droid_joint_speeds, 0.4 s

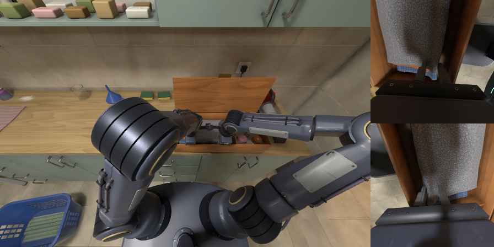R joints 45 32 65 126 -69 56 -24, 390 -190 58, 21 0 -98, 98 -6 21, 28. L joints -71 46 -41 111 9 35 -60, 390 -25 59, 21 0 -98, -98 0 -21, 29. Torso joints 505. Base. Head 0 53. Camera 47 -2 651, 61 0 -80, 0 -100 0

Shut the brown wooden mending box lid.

[0.01, -0.02, 0.03, -0.02, 0.07, 0.03, -0.05, 0.71, 0.00, -0.01, 0.00, -0.02, -0.01, 0.07, 0.00, 0.71, 0.000, 0.000, 0.000, 0.000, 0.00, 0.00]
